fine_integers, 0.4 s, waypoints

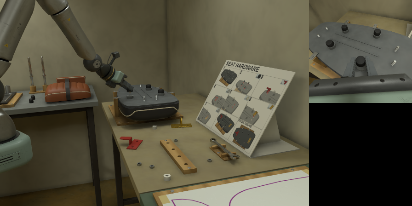R 630 -30 152, 80 -4 -60, -5 -100 0, 24. Base. Camera -273 -1050 418, 70 67 -25, 68 -73 -4
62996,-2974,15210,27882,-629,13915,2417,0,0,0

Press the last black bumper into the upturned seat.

63057,-2984,14387,27889,-679,14028,1423,-16,16,-1
